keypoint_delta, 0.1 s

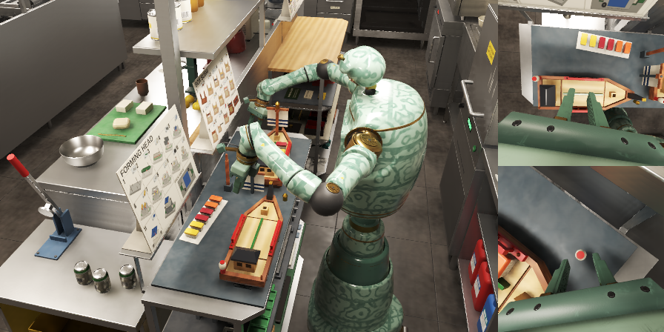R -5 1123 1947, -33 91 -25, -60 0 80, 43. L -51 904 1197, -23 97 11, 42 0 91, 24. Base. Camera 2081, -1 57 82, 100 2 0

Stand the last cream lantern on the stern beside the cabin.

R499503499 L500500500 B500500500
